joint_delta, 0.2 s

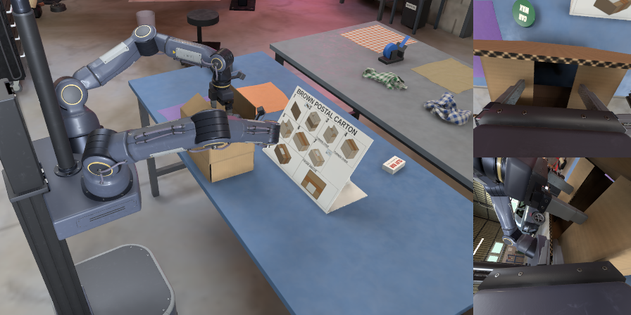R joints 31 58 31 75 20 86 -58, 481 -113 224, -38 89 -26, 52 -2 -85, 3. L joints -1 69 56 65 115 -88 -126, 544 -23 199, -4 -1 -100, -4 -100 1, 110. Torso joints 569. Base. Camera -128 -1262 1083, 41 68 -61, 86 -51 1

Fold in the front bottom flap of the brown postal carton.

R493519493481506522526497 L500501500500500501499501 B500500500
